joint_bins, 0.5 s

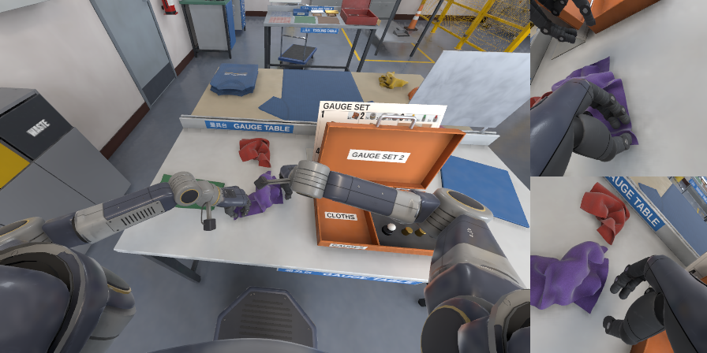R joints 29 66 -90 111 33 -85 69, 453 -32 93, 0 0 -100, 99 17 -1, 32, tips 15 23 124, 24 70 126, 6 70 125, -10 41 66, -21 39 60. L joints 67 65 -109 111 68 -46 -15, 395 123 15, 1 0 -100, -49 87 -1, 11, tips 15 -32 124, 24 -58 126, 6 -60 125, -10 -40 66, -21 -39 60. Torso joints 552. Base. Head 5 52. Camera 107 7 607, 61 5 -79, 9 -100 0

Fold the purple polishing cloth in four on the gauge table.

128 128 128 128 128 128 128 86 128 128 128 128 128 128 128 128 128 128 128 128 128 128 128 128 128 128 128 128 128 128 0 128 122 128 128 135 127 128 133 129 128 128 128 128 128 128 128 128 128 128 128 128
